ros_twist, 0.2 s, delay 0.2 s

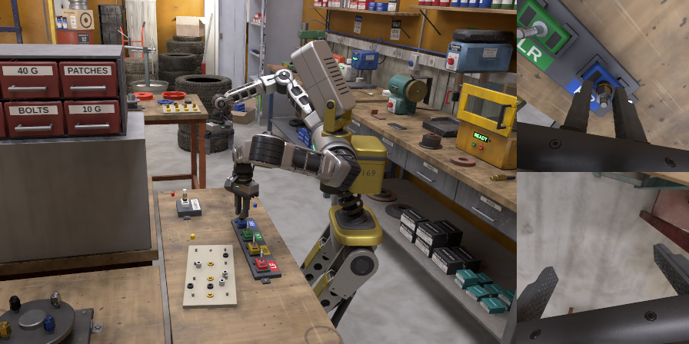R 478 -355 131, 0 0 -100, 75 66 0, 110. L 357 109 61, -1 -1 -100, 74 -67 0, 24. Base. Camera 307 1503 757, 0 -93 -36, -100 -1 4

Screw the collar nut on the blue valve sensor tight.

right_twist: {linear: {x: 0.000, y: 0.000, z: 0.000}, angular: {x: 0.00, y: 0.00, z: 0.00}}
right_gripper: {position: 0.110}
left_twist: {linear: {x: 0.000, y: 0.000, z: 0.000}, angular: {x: 0.00, y: 0.00, z: -0.03}}
left_gripper: {position: 0.000}
cmd_vel: {linear: {x: 0.000, y: 0.000}, angular: {z: 0.00}}
